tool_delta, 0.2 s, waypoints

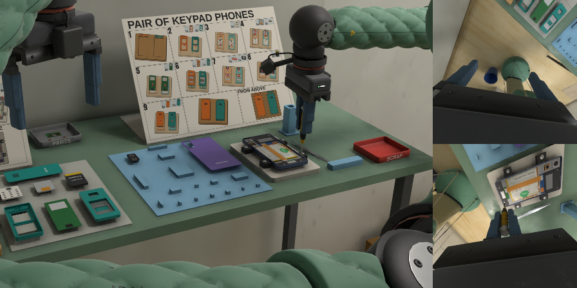R 196 498 1217, 1 100 2, -36 -1 93, 15. L -204 302 785, 0 100 0, 64 0 77, 110. Camera 604, 1 41 91, 100 -3 0

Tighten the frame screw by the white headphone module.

R500500502500500501486 L500500500
